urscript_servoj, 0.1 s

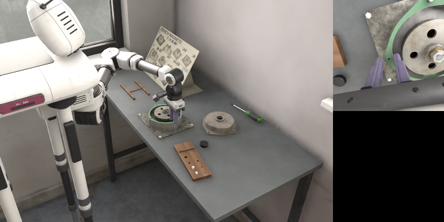R joints -54 99 81 126 77 92 110, 617 -64 66, 0 0 -100, 4 100 0, 23. Torso joints 578. Base. Camera -118 -1211 1065, 42 70 -57, 85 -52 0
servoj([-0.9505, 1.7334, 1.4186, 2.1936, 1.3463, 1.5973, 1.9183])
rq_move(202)
set_torso([0.578])
set_base([0.000, 0.000, 0.0000])

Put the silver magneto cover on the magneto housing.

servoj([-0.9196, 1.7665, 1.3720, 2.1288, 1.2959, 1.6327, 1.9391])
rq_move(203)
